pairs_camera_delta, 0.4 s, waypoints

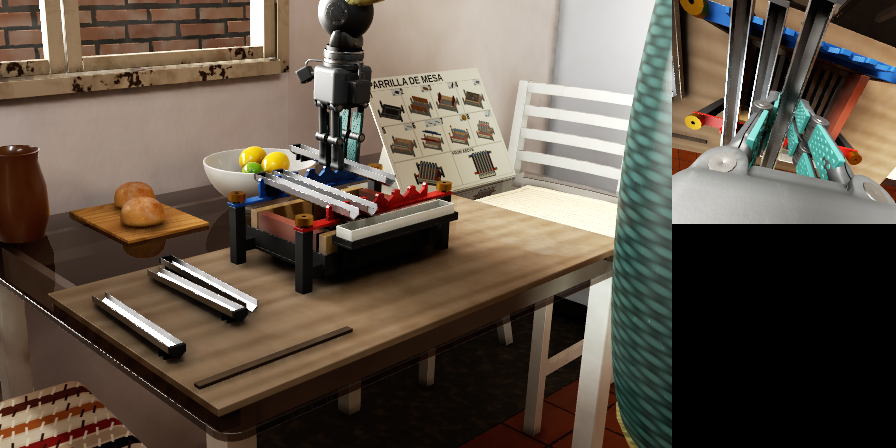R 6 -113 1361, -4 94 33, 74 -19 64, 22. Base. Camera 515, 2 -95 -30

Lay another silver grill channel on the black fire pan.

position x=-1 y=+14 z=+5 rotation rx=+0.0 ry=-0.2 rz=+0.5 grip=-22 | base forward=+0 left=+0 turn_left=+0.0
